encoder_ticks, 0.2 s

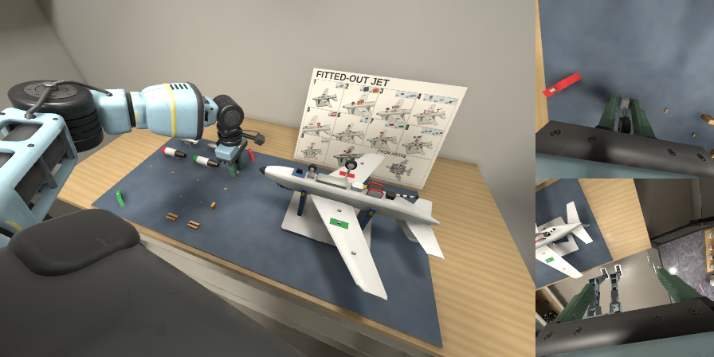R joints 151 57 -86 105 -63 114 -125, 421 -304 363, 0 0 -100, 0 -100 0, 110. L joints 119 51 -107 83 93 -74 -51, 567 364 23, 0 0 -100, -99 -13 0, 24. Torso joints 389. Base. Head 29 46. Camera 191 39 493, 61 33 -72, 48 -88 0
3761,2692,1070,3244,1333,3348,628,110,3405,2627,828,2990,3104,1207,1468,24,389,0,0,2048,2374,2575

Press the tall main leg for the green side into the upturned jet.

3761,2692,1070,3244,1333,3348,628,110,3405,2627,829,2990,3104,1207,1465,24,389,0,0,2048,2373,2573
